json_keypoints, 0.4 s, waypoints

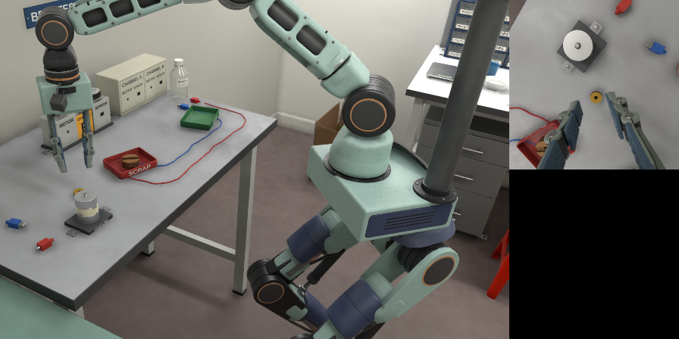R 626 -155 105, 0 1 -100, 99 15 0, 40. Base. Camera 576 816 659, -30 -80 -52, -95 31 6
{"arm": {"points": [626.6, -155.5, 225.0, 596.9, -159.1, 105.0, 656.0, -150.1, 105.0]}, "base": [0.0, 0.0, 0.000]}

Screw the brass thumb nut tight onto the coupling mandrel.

{"arm": {"points": [629.4, -171.4, 173.5, 603.5, -186.9, 53.6, 654.4, -155.5, 53.4]}, "base": [-0.1, 0.0, 0.000]}
